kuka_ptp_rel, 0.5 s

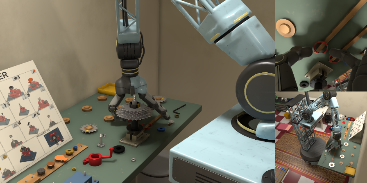R joints -10 43 -31 118 38 31 86, 605 -156 23, -3 -3 -100, -69 -72 4, 41, tips 0 -33 158, 30 124 158, 0 31 160, -30 125 157. Torso joints 510. Camera -206 791 618, 60 -72 -36, -77 -64 0

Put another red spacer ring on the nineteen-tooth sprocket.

PTP_REL {A1 0.64, A2 0.84, A3 0.82, A4 -0.14, A5 0.70, A6 -0.81, A7 -0.57}
GRIP(35.2)
SET_thumb({thumb_x 0.0, thumb_y 4.9, thumb_z 0.0})
SET_middle({middle_x 0.0, middle_y -3.8, middle_z -0.1})
